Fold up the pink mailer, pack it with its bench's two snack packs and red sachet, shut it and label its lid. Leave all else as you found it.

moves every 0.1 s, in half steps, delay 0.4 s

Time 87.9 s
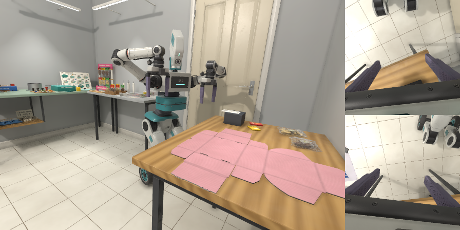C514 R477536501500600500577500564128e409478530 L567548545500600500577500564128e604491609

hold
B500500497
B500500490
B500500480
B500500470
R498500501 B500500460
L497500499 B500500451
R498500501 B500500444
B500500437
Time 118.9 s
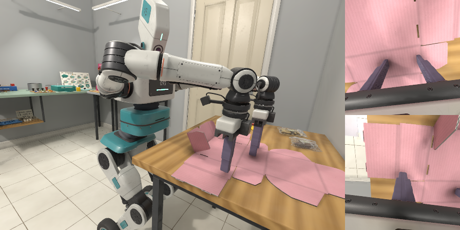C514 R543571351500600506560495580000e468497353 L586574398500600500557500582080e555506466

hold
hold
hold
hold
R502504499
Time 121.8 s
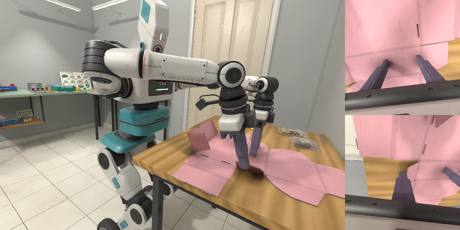C514 R556563354533594508554474580000e460496349 L586574398500600500557500582080e555506466

R531524540508496512500e554508527
R527530535508496512500e552510528
R522534526508498510500
R515536518505498507500
R511532513
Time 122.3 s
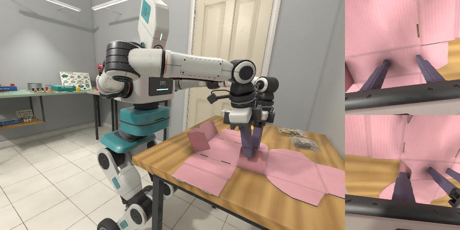C514 R564563366527595513553474581000e473497355 L586574398500600500557500582080e555506466

R508528506
R505522502
R504514499 L508512512501498502460
R501508497 L520486533501498502460
L540474560500498500460
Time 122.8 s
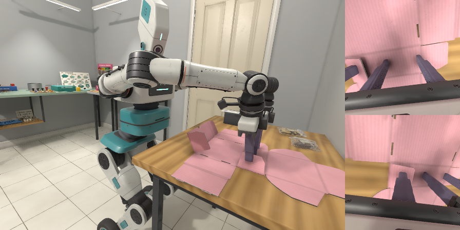C514 R568571373520596518553474581000e480501359 L586574398500600500557500582080e555506466

L551474577
L555488589e548470581
L557494588503500501460
L551506577501498502461
L542526564
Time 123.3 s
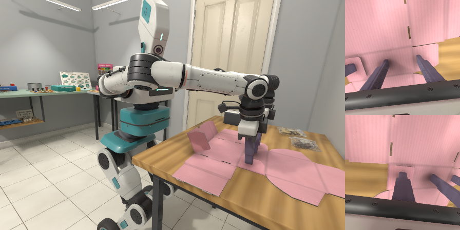C514 R568573373520596518553474581000e480502359 L592571407500600500556500583069e564501479

L526532544
L510518518
L503504503502500499500
hold
hold
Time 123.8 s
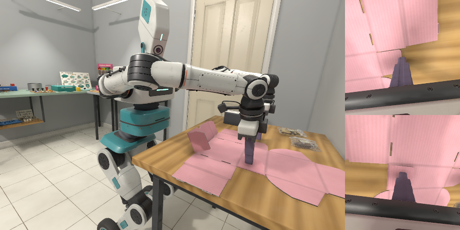C514 R568573373520596518553474581000e480502359 L605573428500600500555501583000e572499496

hold
L499502498
hold
L501502497
hold
hold
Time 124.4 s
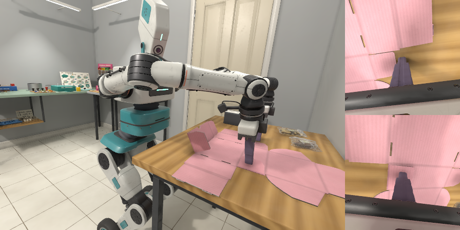C514 R568573373520596518553474581000e480502359 L606574429500600500555500583000e572500496

hold
L497508497
L494514494
L492510488
L487508481
hold
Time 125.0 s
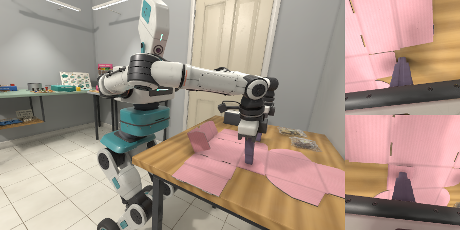C514 R568573373520596518553474581000e480502359 L606575429500600500555500583000e572500495

L492506488496500501500
L494498489486500496500
L494488489473500490500
L492476488465498491500
L491466486462498494500
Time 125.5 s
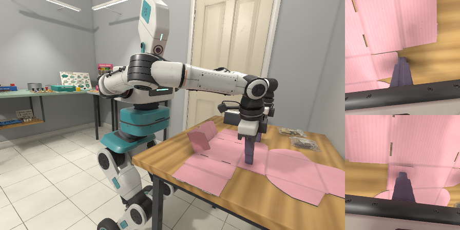C514 R568573373520596518553474581000e480502359 L605575428501600501555499584000e571500494

L488462483466498501500
L483460476473498508500
L477464466486500507500
L469470456
L463482445e491484463
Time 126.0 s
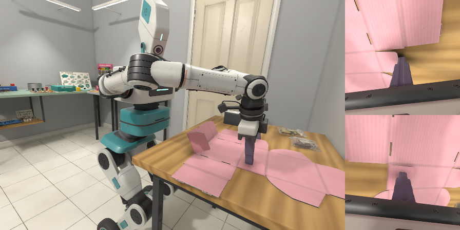C514 R568573372520596517553474581000e480502359 L604569426508596473554518582000e575496514

L467490448499500503500e492488458
R501508502 L469500454502502506500e491498452
L471512455506502511500
L472520457507504513500
L475526460506504511500
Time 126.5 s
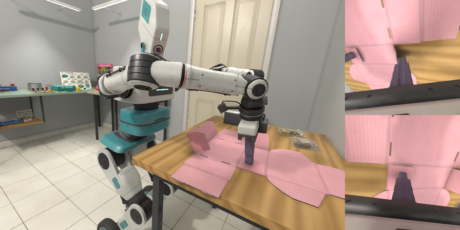C514 R568573372520596518553474581000e480501359 L596562415505594468553525581000e574494509

L480532467506502511500
R499500503 L482534474505502509500
R491466505494494502500 L490532482504502505500
R479428514486490503540 L493526487
R466428542481488500540 L496520495
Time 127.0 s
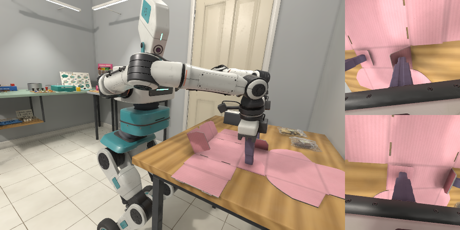C514 R568573372520596517553474581000e480501359 L589567404494596474553526581000e571499493

R456460569482488502540 L499516498
R465508574482486502540e498464513
R481546566482486502540
R491560552482488504540
R498554537484488503540 L501504504
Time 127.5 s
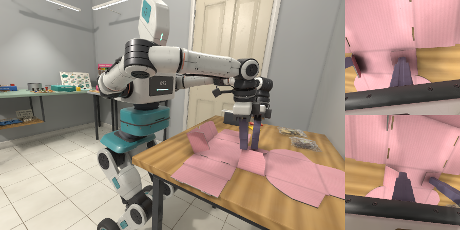C514 R561560381518598507546485587000e476491360 L587573401492596475553526581000e570502489

R500540519492492501533 L508478512501494502500
R500528506 L516448526502486506500
R500522500500500500500 L521434541501476508500
R500522500 L517440553502468512500
R500524500 L512454564505466513500
